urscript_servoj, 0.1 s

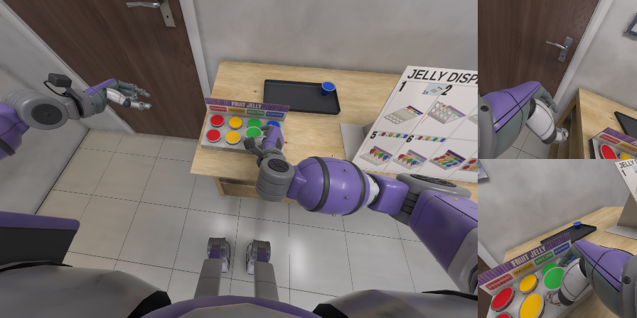R joints 61 35 -84 129 -19 -93 147, 435 -28 78, 55 52 -66, 69 -72 0, 30, tips 14 16 124, 15 76 125, 7 45 63, -10 43 56. L joints 24 84 -23 110 80 -13 64, 496 308 142, 27 -74 -61, -91 -40 8, 22, tips 15 -21 124, 15 -73 125, 7 -43 74, -10 -41 66. Torso joints 442. Base. Head 3 65. Camera 143 4 504, 43 3 -90, 6 -100 0
servoj([1.0562, 0.6155, -1.4657, 2.2487, -0.3340, -1.6178, 2.5738]) # right
rq_move(176) # right
set_thumb([0.014, 0.016, 0.124]) # right
set_index([0.015, 0.076, 0.125]) # right
set_middle([0.007, 0.045, 0.063]) # right
set_ring([-0.010, 0.043, 0.056]) # right
servoj([0.4210, 1.4729, -0.4046, 1.9230, 1.3973, -0.2217, 1.1197]) # left
rq_move(195) # left
set_thumb([0.015, -0.021, 0.124]) # left
set_index([0.015, -0.073, 0.125]) # left
set_middle([0.007, -0.043, 0.074]) # left
set_ring([-0.010, -0.041, 0.066]) # left
set_torso([0.442])
set_base([0.000, 0.000, 0.0000])
set_head([0.0603, 1.1272])

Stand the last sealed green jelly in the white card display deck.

servoj([1.0470, 0.6147, -1.4692, 2.2275, -0.3452, -1.5985, 2.5828]) # right
rq_move(217) # right
set_thumb([0.016, 0.028, 0.122]) # right
set_index([0.016, 0.064, 0.123]) # right
set_middle([0.006, -0.044, 0.074]) # left
